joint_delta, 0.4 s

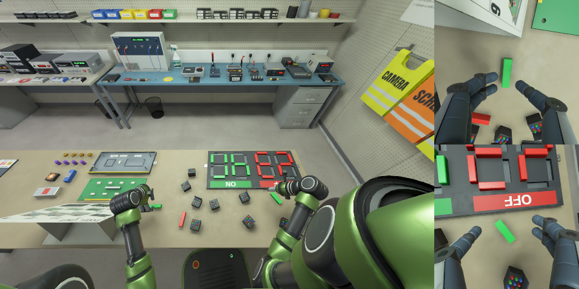R joints 47 -14 128 40 -112 61, 358 -404 882, 35 -23 -91, -21 -96 16, 86, tips 0 -52 145, 12 51 147, -12 51 146. L joints 13 -14 124 15 -72 159, 425 275 850, 0 0 -100, 99 -15 0, 29, tips 0 24 145, 12 -23 146, -12 -23 146. Torso joints 624. Base. Camera 107 -15 1626, 64 -12 -76, -19 -98 0

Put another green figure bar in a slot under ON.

R512554431538545873501t500500500i500500500m500500500 L500500500500500500499t500499500i500501500m500499500 B500500500
